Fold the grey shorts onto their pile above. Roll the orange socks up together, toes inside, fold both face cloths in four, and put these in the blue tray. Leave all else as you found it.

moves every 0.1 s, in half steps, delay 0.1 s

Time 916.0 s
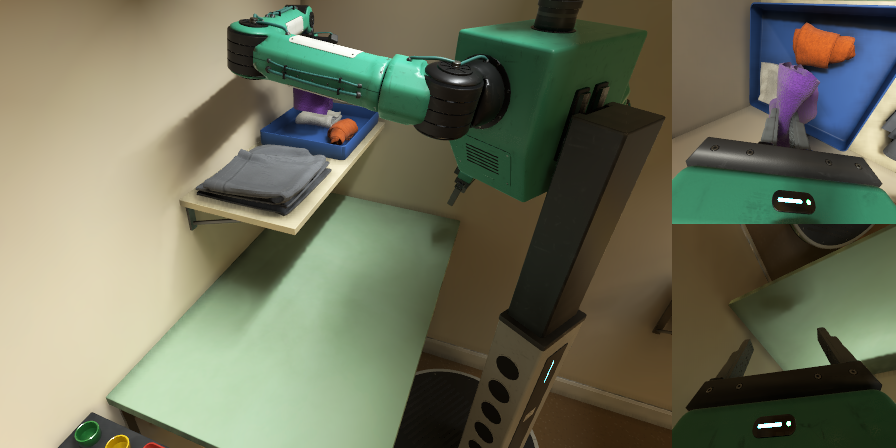C534 R609688578478596516444501417096e709641539 L484595606514585551467552421015e462548486

L478528534506500497500
L485532530506502497500
L489538524509502496500
L493544517509500496500e504534509
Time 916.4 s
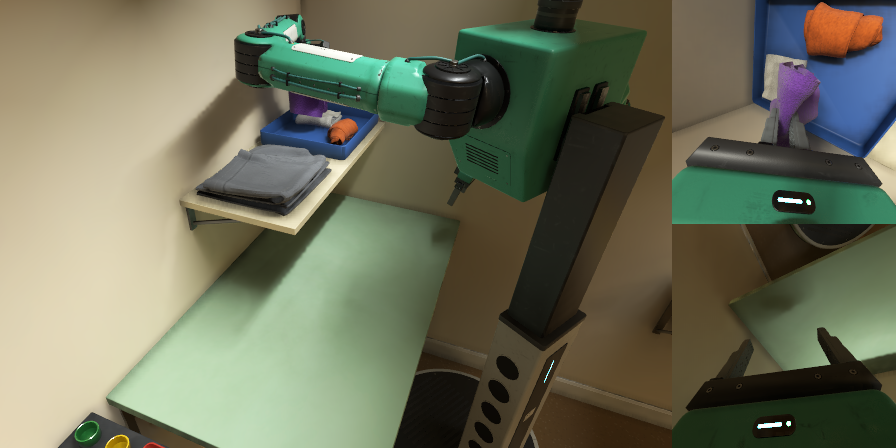C534 R609688578478596516444501417096e709641539 L479601614517583554468556424015e464554491

L495548509510500494500e501534505
L496544502510502494500
L499538497507502495500
L501522498506500497500
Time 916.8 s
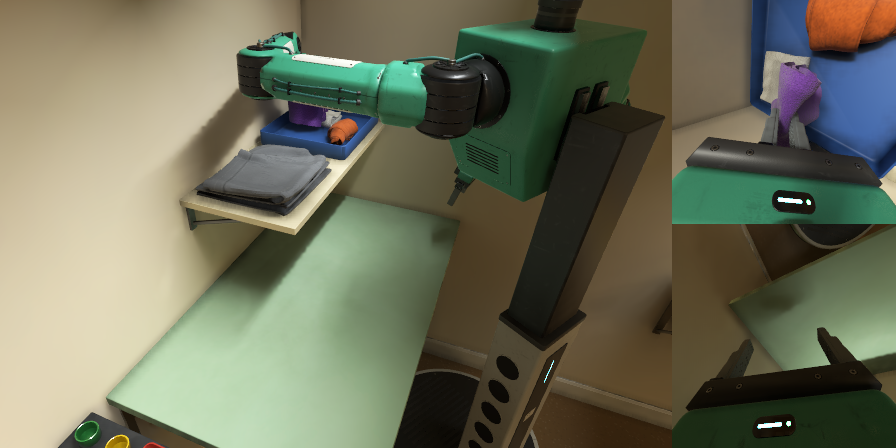C534 R609688578478596516444501417096e709641539 L477612617520578559470562428015e464562491

L503510499504500498504
hold
hold
L502496497
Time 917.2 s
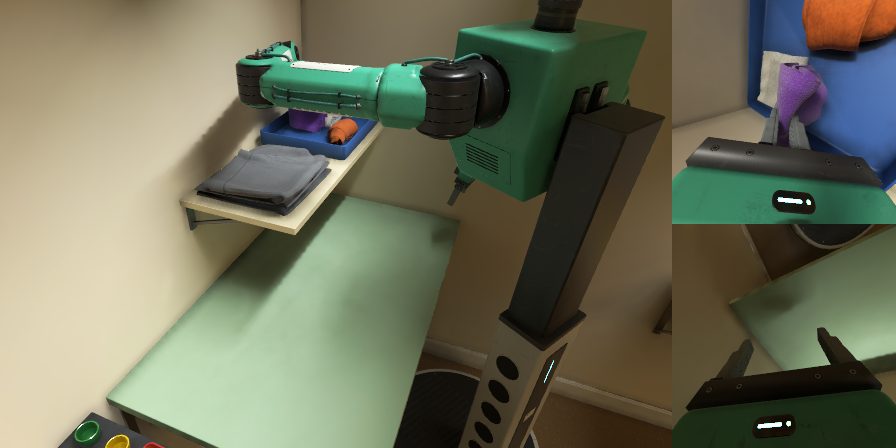C534 R609688578478596516444501417096e709641539 L477615617522576561471564429015e464565491

hold
hold
hold
hold
L500500493
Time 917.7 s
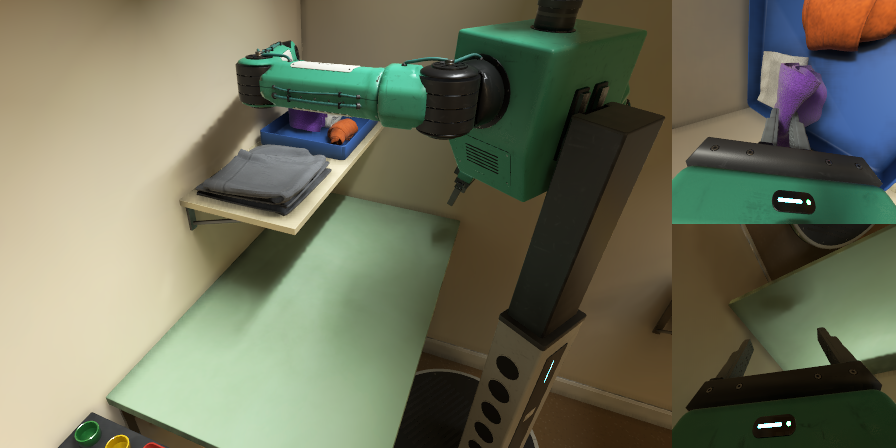C534 R609688578478596516444501417096e709641539 L477615617522576561471564429015e464565491

L497504489503500499500
L496508484505500499500
L494510478506500497500
L492512474
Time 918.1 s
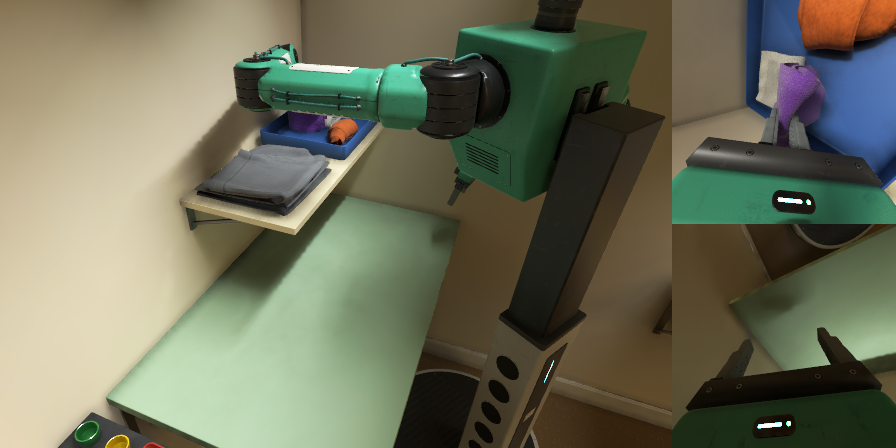C534 R609688578478596516444501417096e709641539 L477617615522575562471566431015e463566489

L493512475503502499500
L491510476503502499500
L493508475
L492508474501500498500
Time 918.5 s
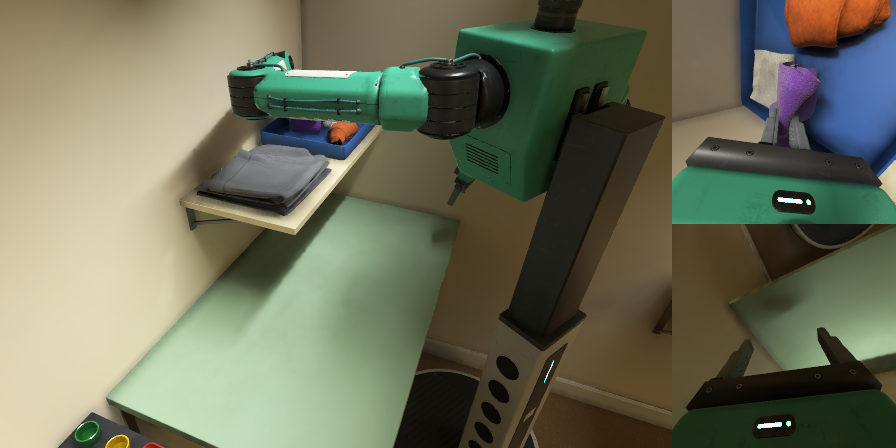C534 R609688578478596516444501417096e709641539 L474619610523574563471568432015e461568483

L493508475
L493510475499502497500
L493512475498502499500
L492512477497502501500
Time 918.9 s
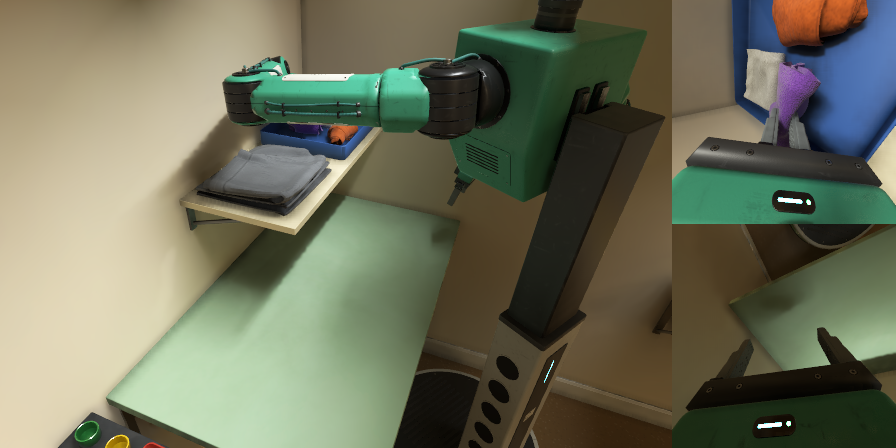C534 R609688578478596516444501417096e709641539 L473622606525574563472568432015e459570479

L492514477495500501500e498492496
L492514477493500500500e499496495
L494514478495502501500e499502497
L494516478494502503500
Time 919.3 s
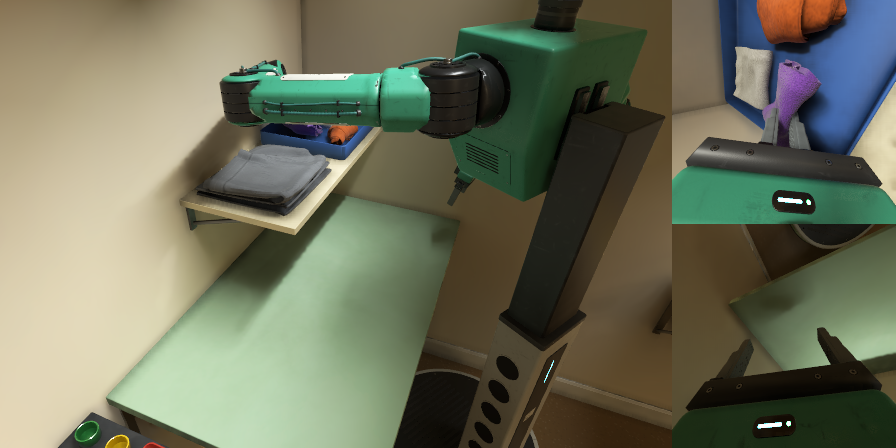C534 R609688578478596516444501417096e709641539 L471625601525576560471565429015e458569476

L494516478494500503500
L496518479489500503500
L495518481485500505500
L496518484483500509500
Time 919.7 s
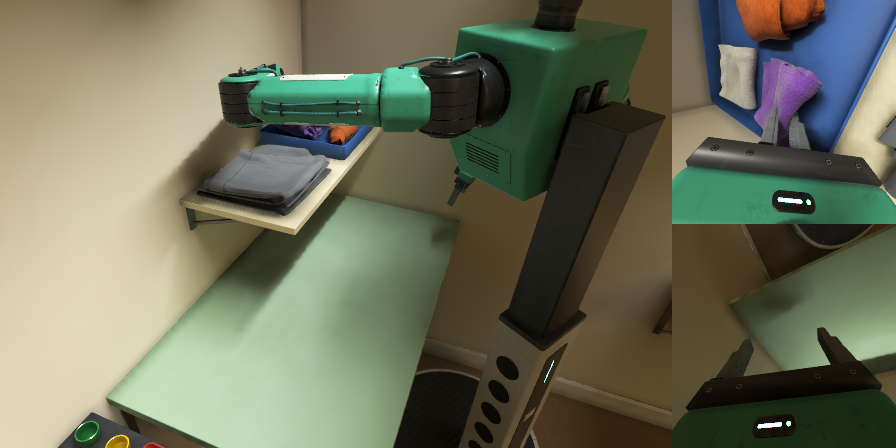C534 R608688578478596516444501417096e709640539 L469629597523581554469559425015e458570475

L496518484482500508500
L496520484482502508500
L497522485482500508500
L498522487482500508500
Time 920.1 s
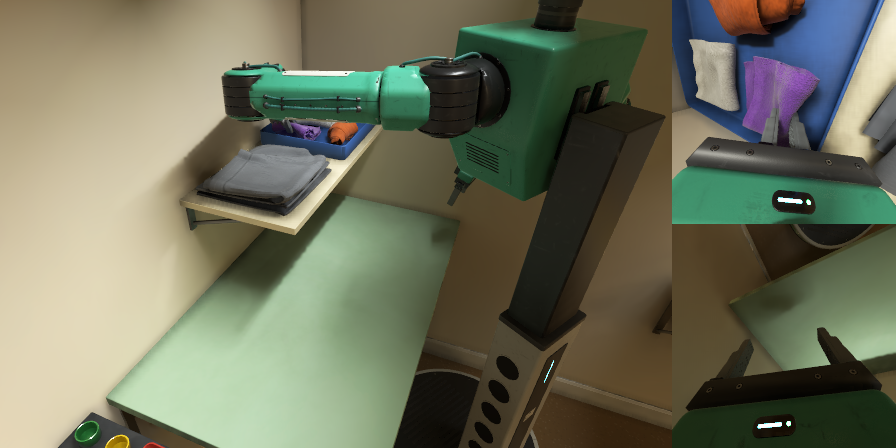C534 R609688578478596516444501417096e709640539 L468634594518588543466547419015e459568478

L500522493482500508500
L500518496484500507500
L503512499490500506500
hold
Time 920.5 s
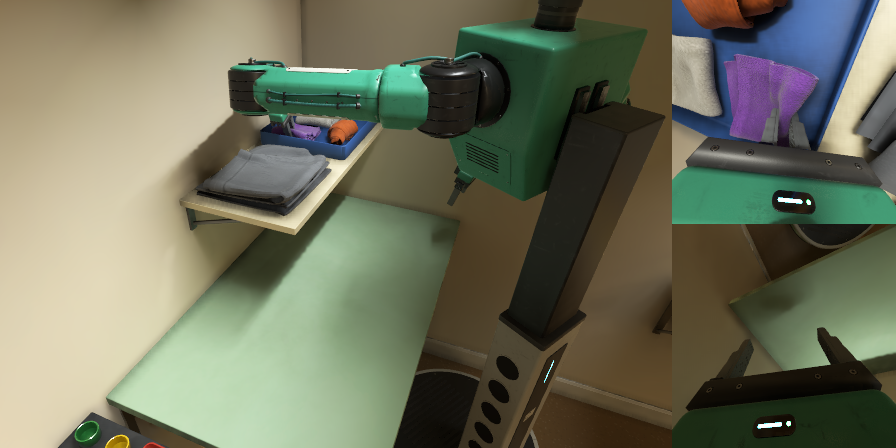C534 R608688578478596516444501417096e709640539 L467639593514594533464535414015e461567483

L502500497
hold
hold
hold
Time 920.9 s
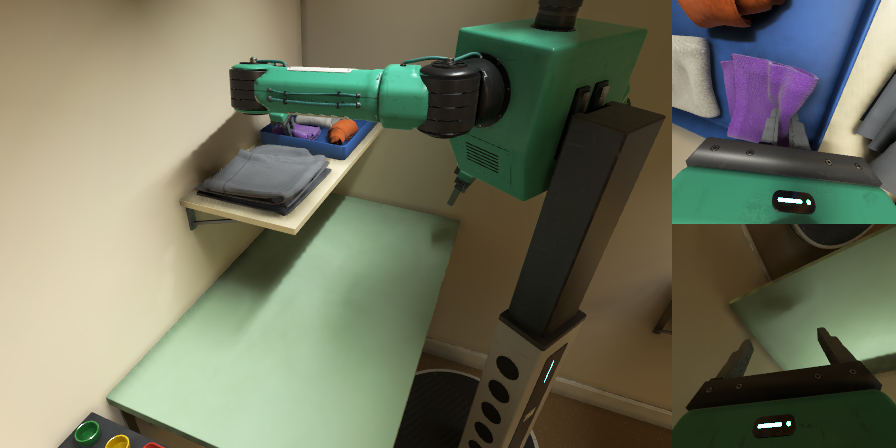C534 R609688578478596516444501417096e709640539 L467639593513594532464534413015e461567484

L503500502
L505500503
L508498507
L508498509501500498500
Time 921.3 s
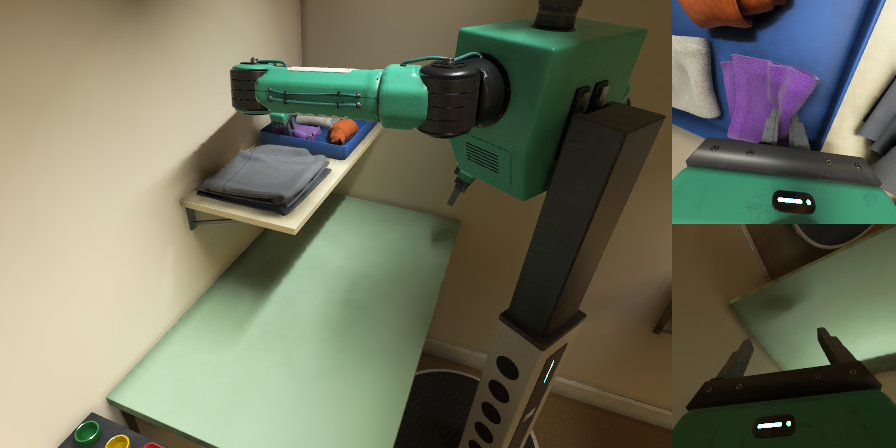C534 R609688578478596516444501417096e709640539 L468639594513594532464534413015e461567485

L508500509
L508500509
L507498508502500501500
L504498505
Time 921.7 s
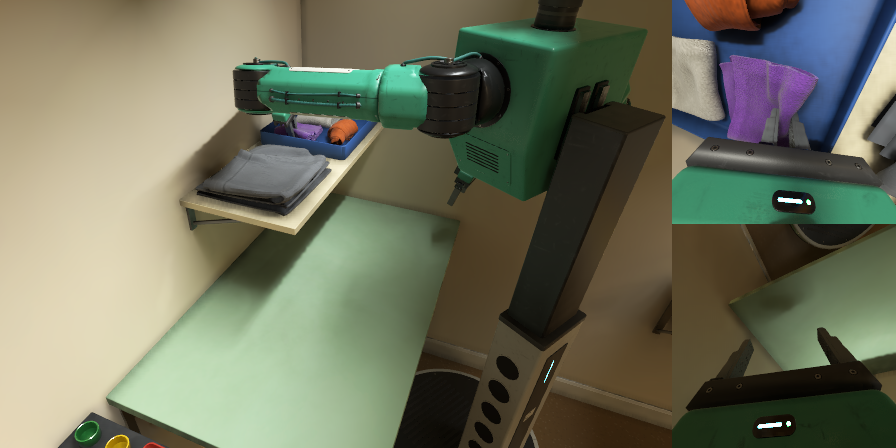C534 R609688578478596516444501417096e709640539 L469640596514594532464535413015e462568487

hold
hold
hold
L500496496500500500522
L499494490497500501500
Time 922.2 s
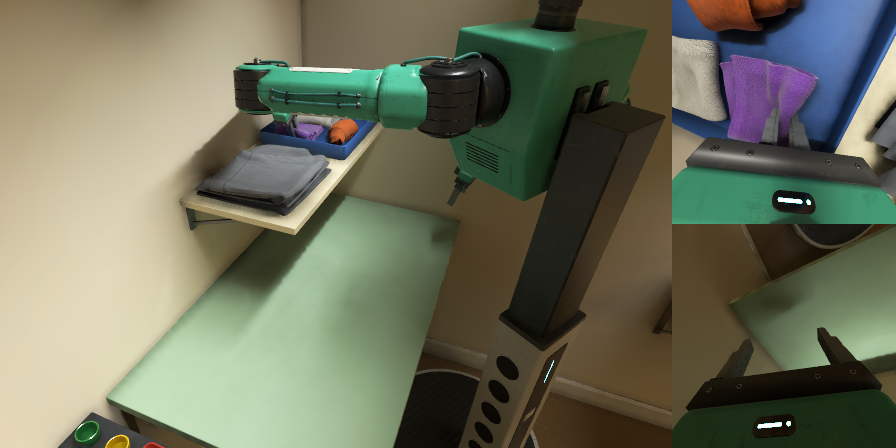C534 R609688578478596516444501417096e709640539 L469640597514593533464536414017e463568487

L498494487495500501500
L497494489e501486505
L498496492497500501500e501492505
hold
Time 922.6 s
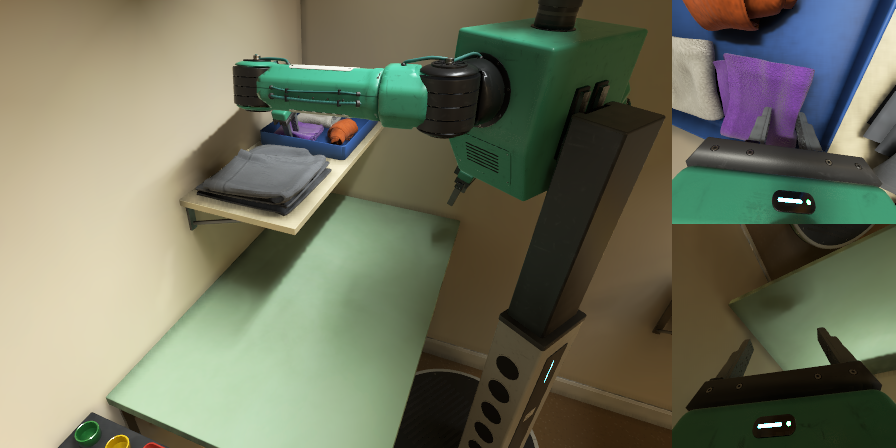C534 R609688578478596516444501417096e709640539 L469639595513594531464533413037e462566487

hold
hold
hold
L501492494499500502515
L501484491496500502500
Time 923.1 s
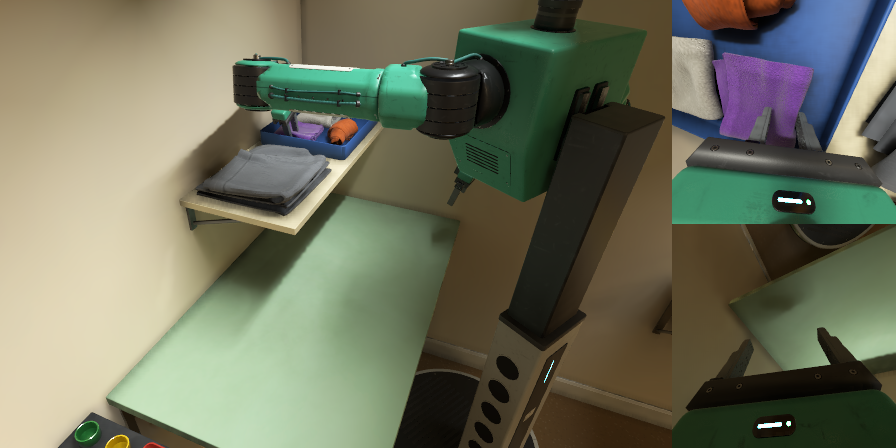C534 R609688578478596516444501417096e709641539 L469639595513595530464533413037e462566487

L499476490494500503500
L500472488494500503500
L502466489496500502500
L502464489496500502500
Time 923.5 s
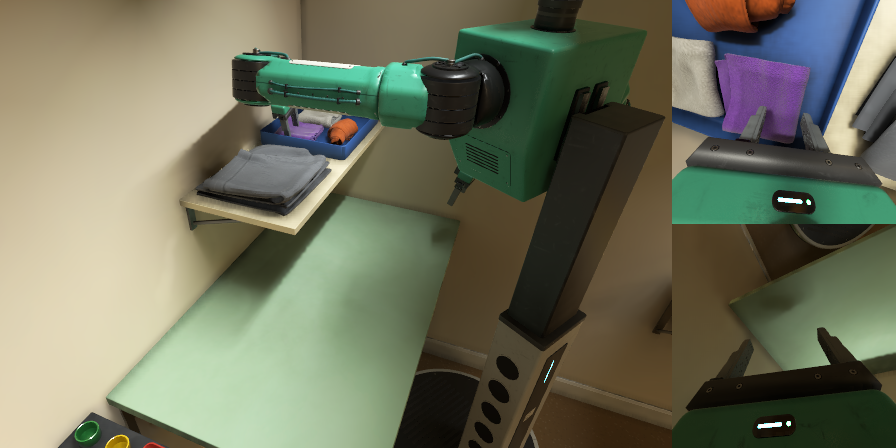C534 R609688578478596516444501417096e709641539 L468634593511596526463528411052e462563487

L503466490
L503466490499500502500
L505466491501500503500
L508466491498500503500
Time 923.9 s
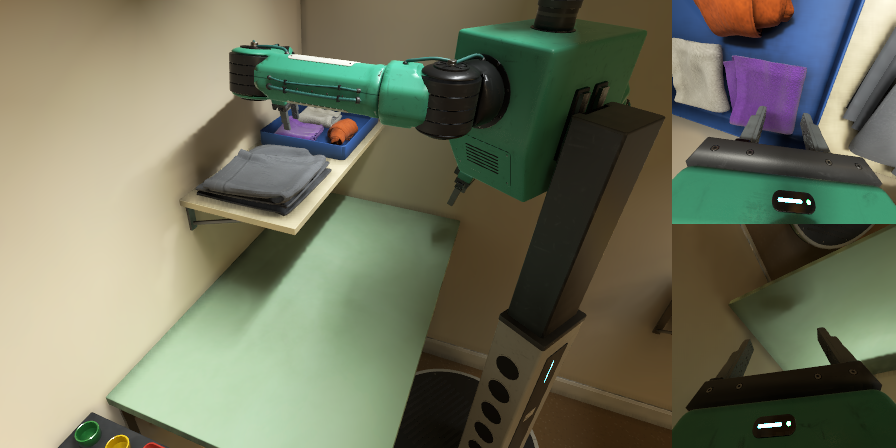C534 R609688578478596516444501417096e709641539 L468627592509596525463527411052e461559486

L510468490e501476498
L511466493499500502500
L511468493
L511468493499500502500
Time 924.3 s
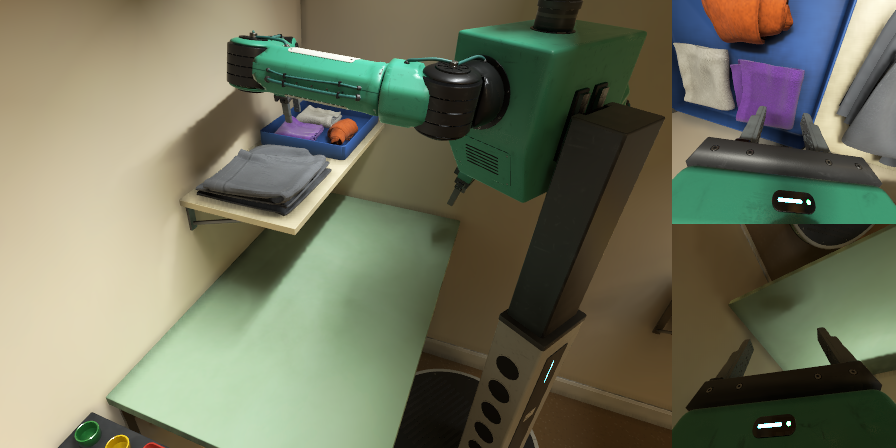C534 R609688578478596516444501417096e709641539 L470620590507597524463525411052e461554484

L509476492499500502500
L507482495
hold
hold
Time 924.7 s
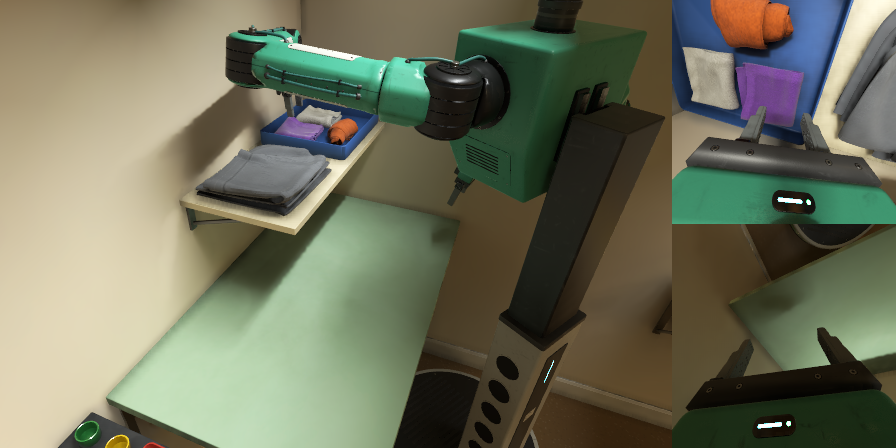C534 R609688578478596516444501417096e709641539 L472616589507597524463525411052e461552484

hold
hold
L509488489501500503540
L519476479501502503540
L531460470501502503540
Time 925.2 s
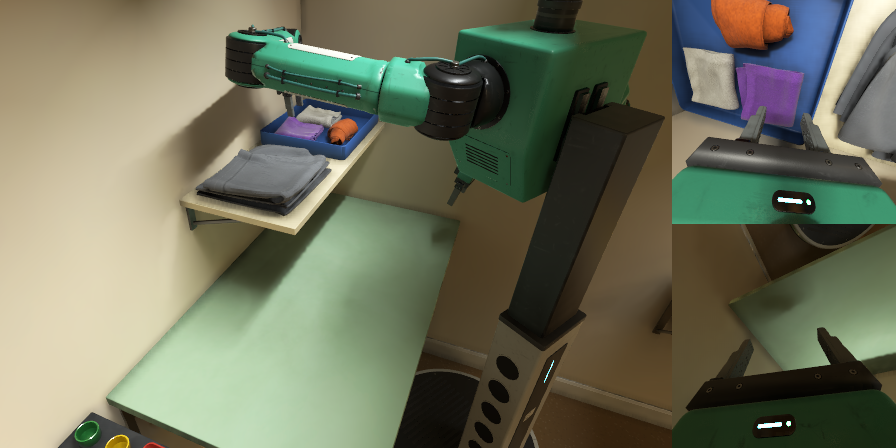C534 R608688578478596516444501417096e709641539 L472615589506597524462524411057e461551483

L541452461500504504531
L545450459500504504500e495468476
L547454458498504503500e498466480
L552460458498504503500
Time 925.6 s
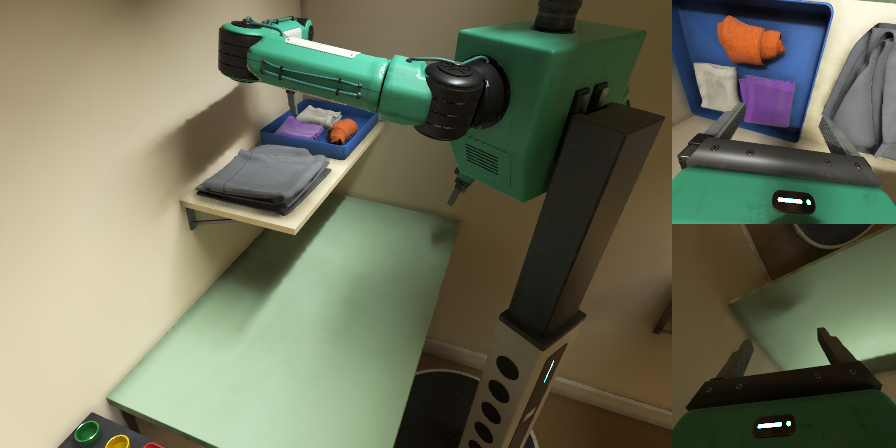C534 R609688578478596516444501417096e709641539 L480606582504597524460524412110e459546477

L555466460500506504500
L559472462500506504500
L563482463500504504500
L567492467500504507500
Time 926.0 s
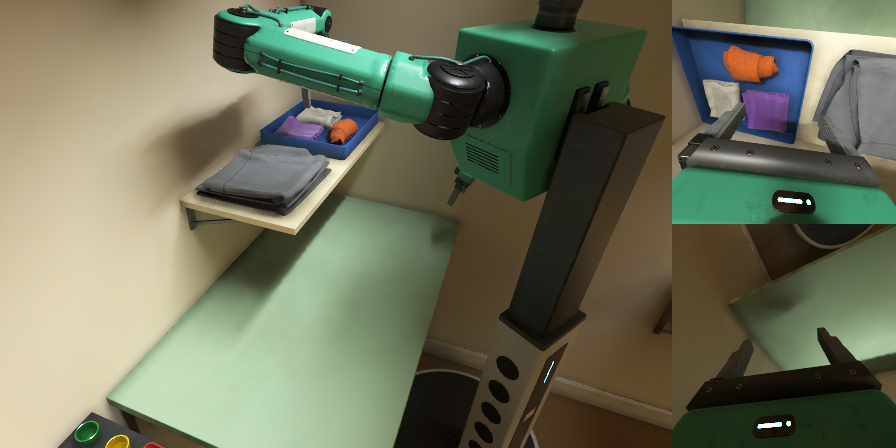C534 R609688578478596516444501417096e709641539 L491599573501597524456522413110e459541473

L570496471502506508500e505484507
L570500471502506508500e508482514
L569502468502506508500e508482514
L569502468505506507500
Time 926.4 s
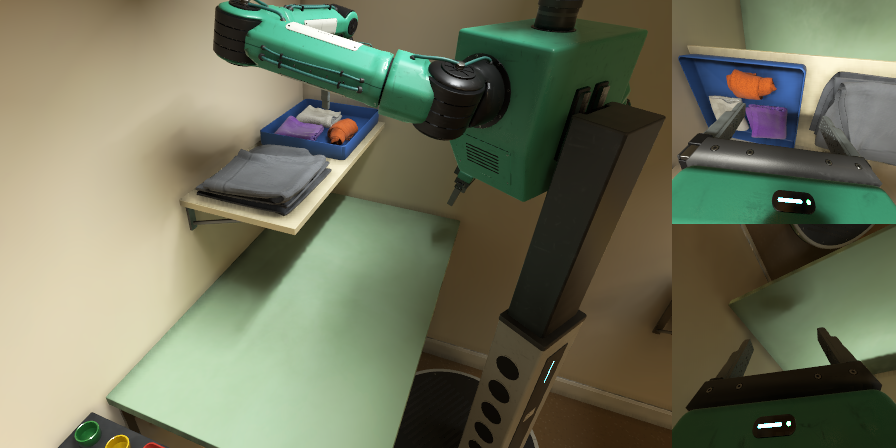C534 R609688578478596516444501417096e709641539 L505598567496597525451520415110e460537474

L571504469505506507500
L568506470502506508500
L567508472502506508500
L567512472503506506500
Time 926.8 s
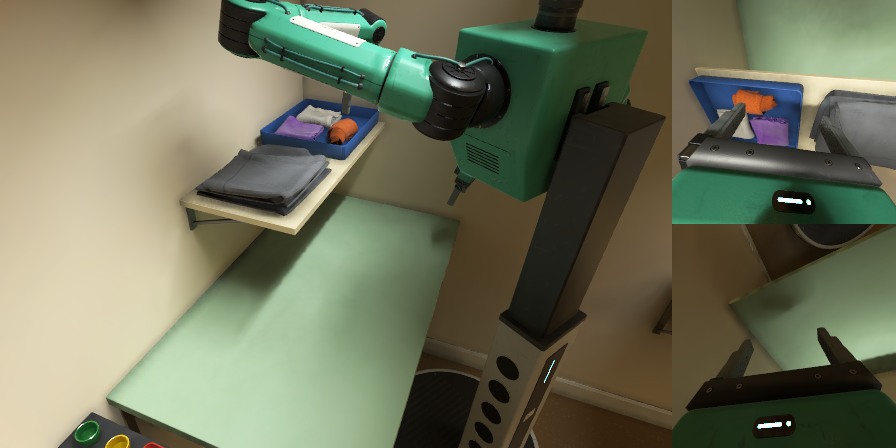C534 R609688578478596516444501417096e709641539 L520600561492596528446519418110e462534478

L568514470503506506500e520490541
L566518469502506508500e523488548
L564520470502506508500e525490549
L551518476e519498539
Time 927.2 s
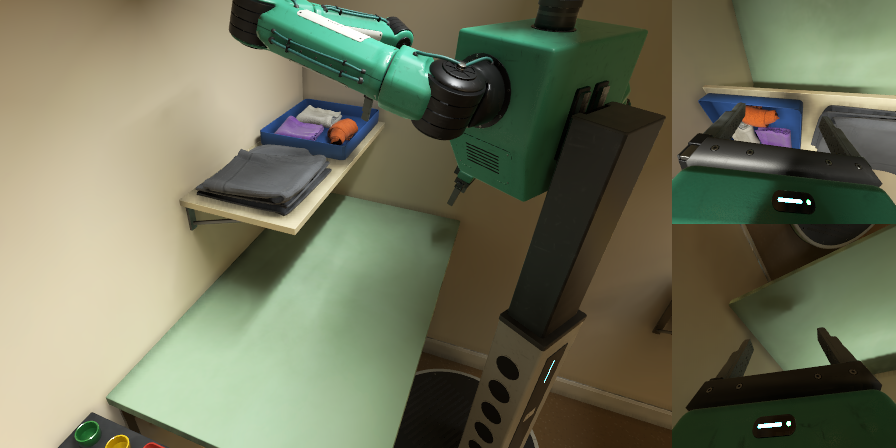C534 R609688578478596516444501417096e708641539 L534603555487594531442518421110e466532487

L532510484501502503500e515500527
L514504492e505504515
hold
hold
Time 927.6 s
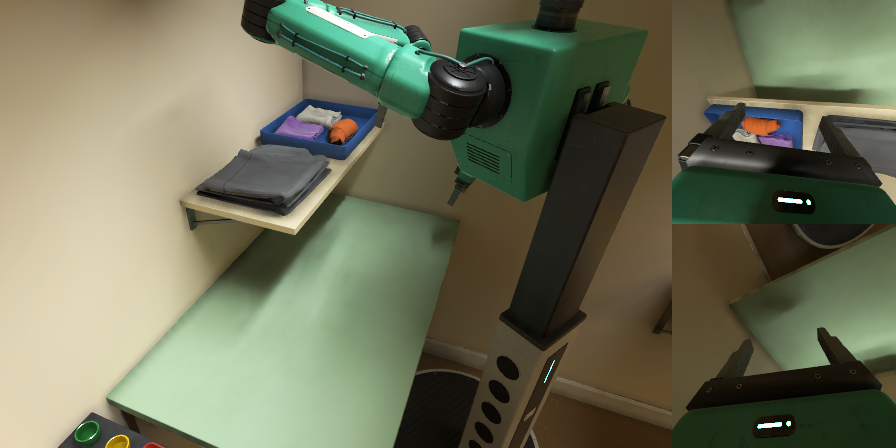C534 R609688578478596516444501417096e708641539 L542606552485594532440517422110e470532494

hold
L502498497
hold
hold
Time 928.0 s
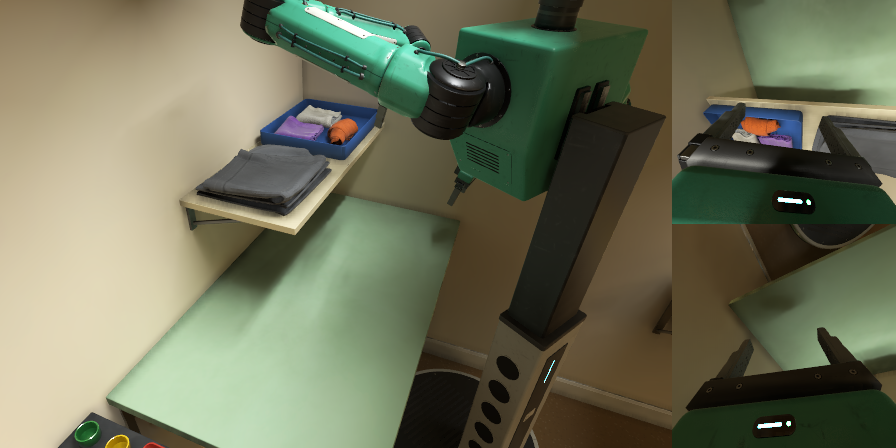C534 R609688578478596516444501417096e708640539 L542606552486594532440517422110e469532494

hold
hold
hold
hold
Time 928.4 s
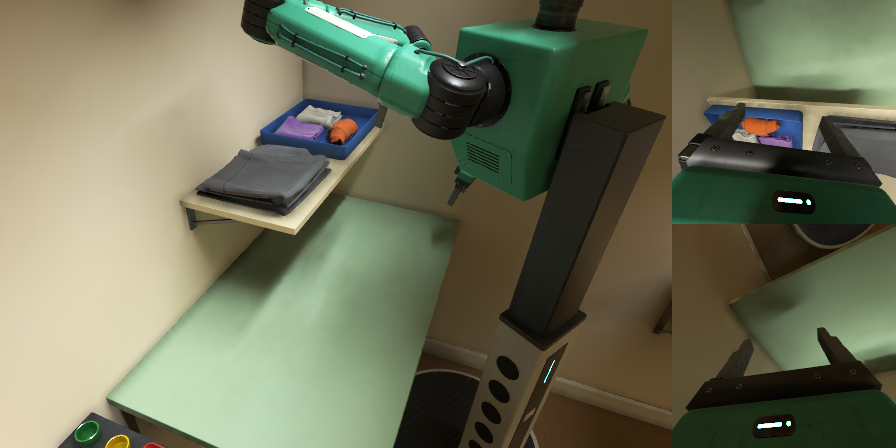C534 R609688578478596516444501417096e708640539 L542606552486594532440517422110e470532494

hold
hold
hold
hold
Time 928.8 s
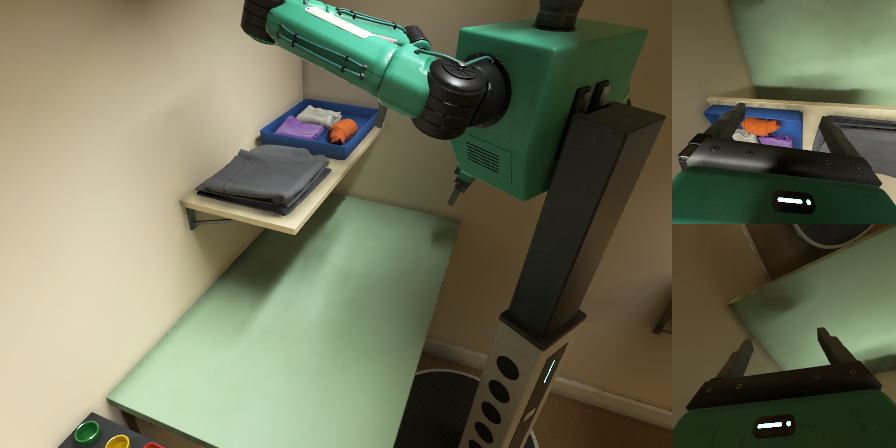C534 R609688578478596516444501417096e708640539 L542606552486594532440517422110e470532494

done
